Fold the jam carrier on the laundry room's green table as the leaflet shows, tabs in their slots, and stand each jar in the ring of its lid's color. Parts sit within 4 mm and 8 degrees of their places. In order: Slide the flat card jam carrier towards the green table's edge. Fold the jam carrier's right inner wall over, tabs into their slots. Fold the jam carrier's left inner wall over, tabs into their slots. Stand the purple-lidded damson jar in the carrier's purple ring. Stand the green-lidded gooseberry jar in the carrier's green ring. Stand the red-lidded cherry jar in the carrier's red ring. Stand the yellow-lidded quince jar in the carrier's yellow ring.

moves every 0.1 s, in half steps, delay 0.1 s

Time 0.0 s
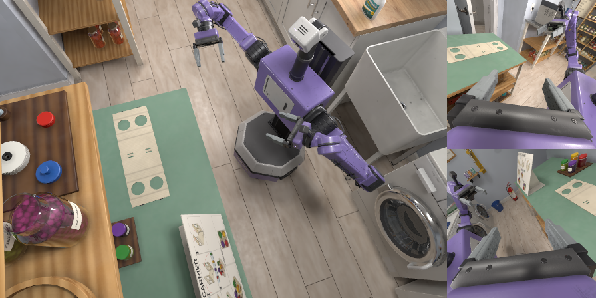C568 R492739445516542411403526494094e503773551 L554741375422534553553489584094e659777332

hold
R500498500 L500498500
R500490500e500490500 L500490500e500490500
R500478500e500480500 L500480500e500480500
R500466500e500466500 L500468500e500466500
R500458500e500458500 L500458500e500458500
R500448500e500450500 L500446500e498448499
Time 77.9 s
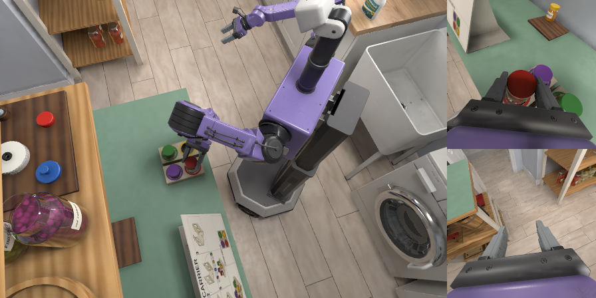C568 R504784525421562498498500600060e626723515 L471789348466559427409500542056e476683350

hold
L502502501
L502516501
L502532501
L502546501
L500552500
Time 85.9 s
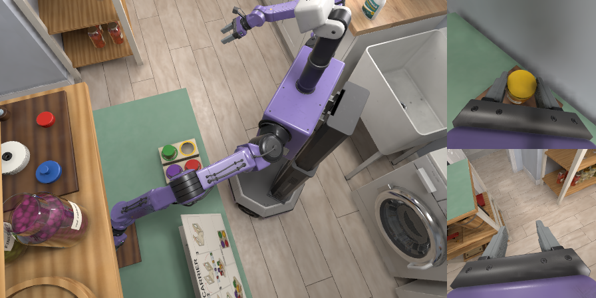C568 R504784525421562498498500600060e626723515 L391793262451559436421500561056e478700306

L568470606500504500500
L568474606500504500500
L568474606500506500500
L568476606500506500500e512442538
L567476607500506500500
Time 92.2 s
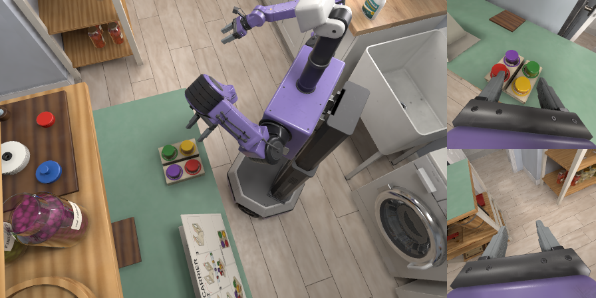C568 R504784525421562498498500600060e626723515 L474771377439559447435500576069e490669362

hold
hold
hold
hold
hold
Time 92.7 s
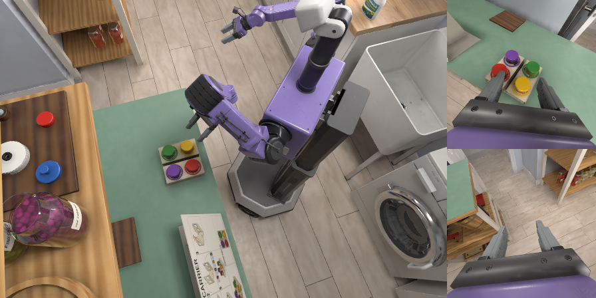C568 R504784525421562498498500600060e626723515 L474771377439559447435500576069e490669362

done
